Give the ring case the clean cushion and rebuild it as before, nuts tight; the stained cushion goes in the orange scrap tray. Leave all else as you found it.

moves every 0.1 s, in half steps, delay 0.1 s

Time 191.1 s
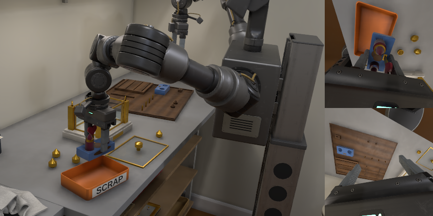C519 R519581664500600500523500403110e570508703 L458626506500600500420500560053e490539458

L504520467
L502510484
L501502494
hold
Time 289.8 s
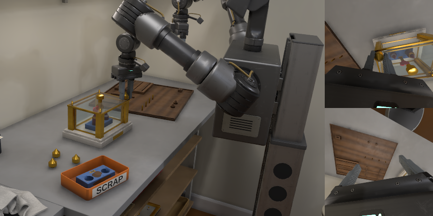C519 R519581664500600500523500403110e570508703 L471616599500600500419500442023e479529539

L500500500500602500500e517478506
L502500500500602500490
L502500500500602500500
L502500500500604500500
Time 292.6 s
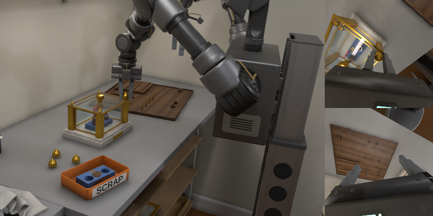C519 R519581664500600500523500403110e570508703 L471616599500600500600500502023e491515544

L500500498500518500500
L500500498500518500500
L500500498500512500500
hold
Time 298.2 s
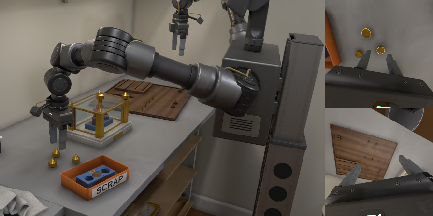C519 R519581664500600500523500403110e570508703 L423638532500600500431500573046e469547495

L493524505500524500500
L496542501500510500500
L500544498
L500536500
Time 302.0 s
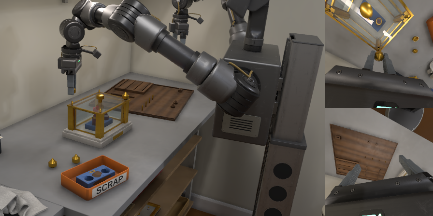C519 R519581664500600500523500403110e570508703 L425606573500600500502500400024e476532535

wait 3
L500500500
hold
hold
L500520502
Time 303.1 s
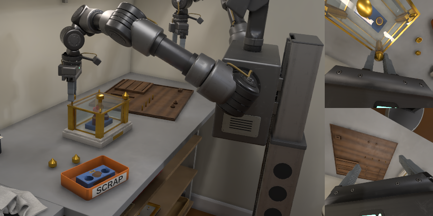C519 R519581664500600500523500403110e570509703 L425613573500600500502500400024e474536534

L502516500
L500510500
hold
hold
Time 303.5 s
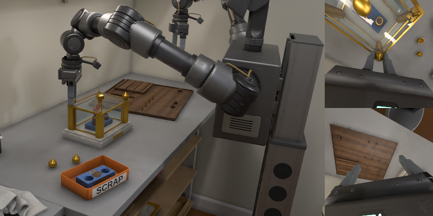C519 R519581664500600500523500403110e570508703 L425615573500600500502500400023e472538532

L500500500500542500500
L500500500500586500500
L500500500500604502500e512472502
L500500500500602500500e508484501
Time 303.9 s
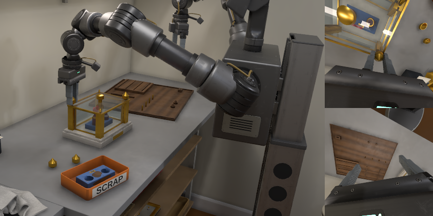C519 R519581664500600500523500403110e570508703 L425615573500600500462500408023e473536533

L500500500500604500500
L500500500500604500500e500500498
L500500500500604500500e498504500
L500500500500604500500e500502500
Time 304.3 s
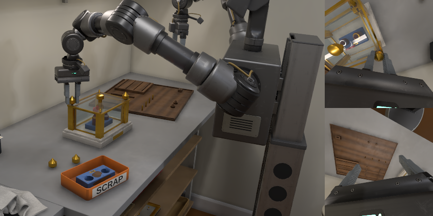C519 R519581664500600500523500403110e570508703 L425615573500600500408500461023e474534533

L500500500500604502500e500498500
L500500500500604502500e498500500
L500500500500604502500e498500498
L500500500500604502500
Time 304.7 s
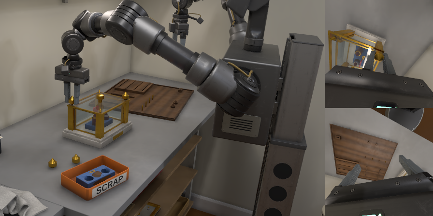C519 R519581664500600500523500403110e570508703 L425615573500600500407500537023e474534533

L500500500500604502500e498500500
L500500500498604502500e496506499
L500500500500604502500e496504499
L500500500500604500500
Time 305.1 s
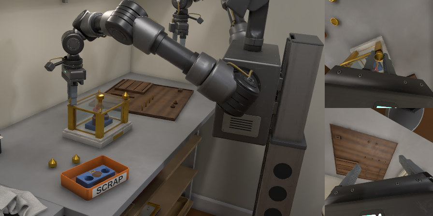C519 R519581664500600500523500403110e570508703 L425615573500600500460500592023e474534533

L500500500500606500500e502498502
L500500500500604500500e498504498
L500500500500602500500e498502500
L500500500500604502500e498498500
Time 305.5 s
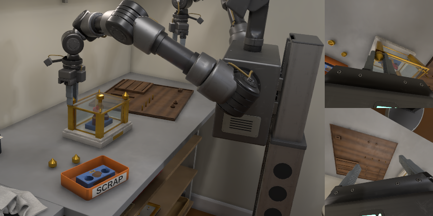C519 R519581664500600500523500403110e570509703 L425615573500600500536500593023e474534533

L500500500500606502500e498500500
L500500500500604500500e498502502
L500500500498604500500e500502502
L500500500500604502500e498500502
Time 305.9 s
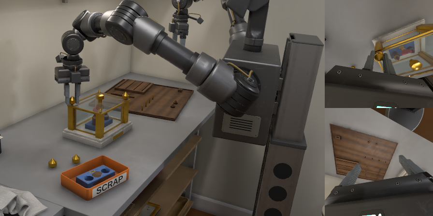C519 R519581664500600500523500403110e570508703 L425615573500600500591500541023e474534532

L500500500500604500500e500498502
L500500500498606500500e502498502
L500500500500604502500e498500498
L500500500500596500500
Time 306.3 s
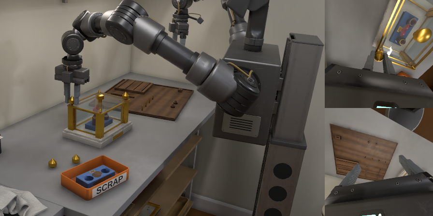C519 R519581664500600500523500403110e570508703 L425615573500600500590500456023e474534532

L500500500500562500500
hold
hold
hold
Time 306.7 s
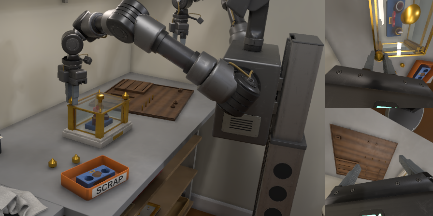C519 R519581664500600500523500403110e570508703 L425615573500600500574500433023e475533533

L500500500500494500510
L500500502500480500500
L500500502500446500500
L500500500500410500500
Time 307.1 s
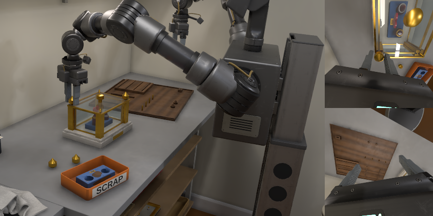C519 R519581664500600500523500403110e570508703 L425615574500600500582500442033e475533533

L500500498500394500500
L500500498500390500500
L502500500500390500500e496508499
L500500500500392500500e500500502
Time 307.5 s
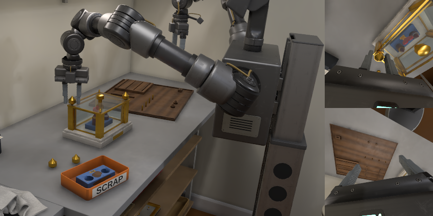C519 R519581664500600500523500403110e570508703 L425616573500600500599500517033e472537532

L500500500500392500500e502498500
L500500500500390500500e502498500
L500500500500390500500e500500502
L500500500500390500500e502498500
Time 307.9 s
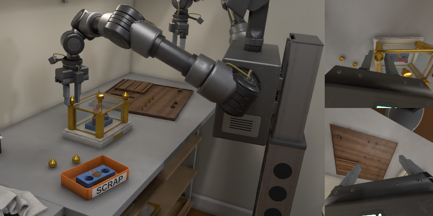C519 R519581664500600500523500403110e570508703 L425616573500600500555500584033e473537532

L502500500500390500500e501498496
L502498500500392500500e500500498
L500500500500390500500e500500500
L498500500500390500500e502500500
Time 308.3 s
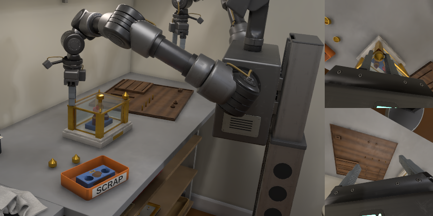C519 R519581664500600500523500403110e570508703 L426615573500600500477500597033e473537532

L500500500500390500500e500500500
L500500500500390500500e500502498
L500500500500390500500e502500498
L500500500500390500500e502500500
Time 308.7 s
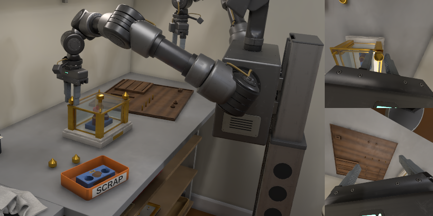C519 R519581664500600500523500403110e570508703 L425616573500600500413500549033e472537532

L500498500500392500500e502500498
L500498500500392500500e500502500
L500500500502390500500e500500498
L502500500502390500500e500498498
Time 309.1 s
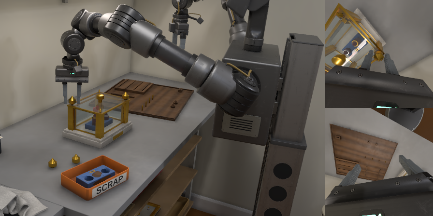C519 R519581664500600500523500403110e570508703 L425615573500600500405500470033e473537532

L502500498500390500500e500498500
L500500500500392500500e500500502
L500500500500392500500e500502498
L500500500502396500500
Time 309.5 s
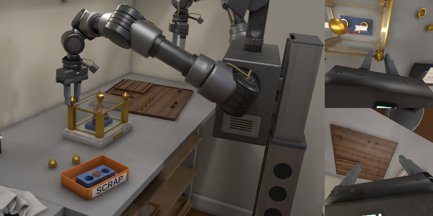C519 R519581664500600500523500403110e570508703 L425616573500600500466500406033e473537532

L500500500502436500500
L500500498500478500500
hold
hold
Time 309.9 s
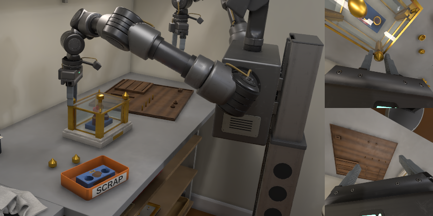C519 R519581664500600500523500403110e570508703 L425616573500600500495500400033e472539532

L500500502500508500487
L500500500500520500500
L500500500500554500500
L500500500500590500500e511478505
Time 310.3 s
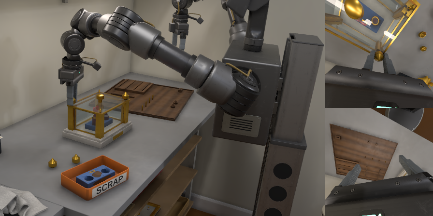C519 R519581664500600500523500403110e570508703 L425616573500600500483500401025e472539532

L502500500500606500493
L502500500498610500500
L502500500498610500500e503494506
L500500500500610500500
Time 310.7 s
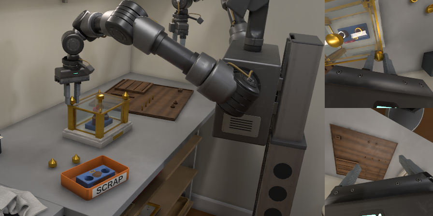C519 R519581664500600500523500403110e570508703 L425616573500600500413500451024e474534533

L500500500500610500500e500498500
L500500500498608500500e500504500
L500500500500610500500e498504500
L500500500500610500500e500502498
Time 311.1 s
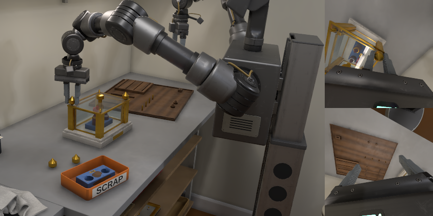C519 R519581664500600500523500403110e570508703 L425616573500600500405500530024e474534533

L500500500500610500500
L500500500500608500500e500500500
L500500500500610502500e496504499
L500500500500610500500e500502498
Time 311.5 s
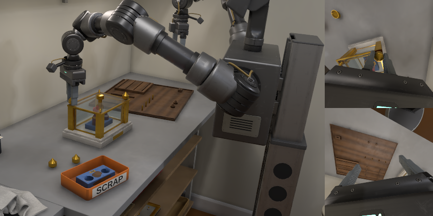C519 R519581664500600500523500403110e570508703 L425616573500600500448500586024e474534533

L500500500500610500500e500500500
L500500500500608502500e498500498
L500500500500610500500e500500500
L500500500500610500500e502498502
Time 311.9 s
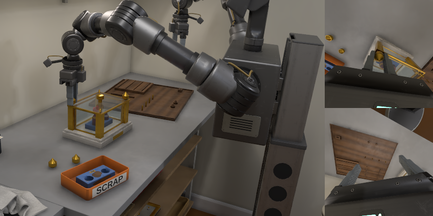C519 R519581664500600500523500403110e570508703 L425616573500600500537500593024e474534533

L500500500500610500500e500500500
L500500500500608500500e498502500
L500500500500610502500e498500500
L500500502500610502500e502498500
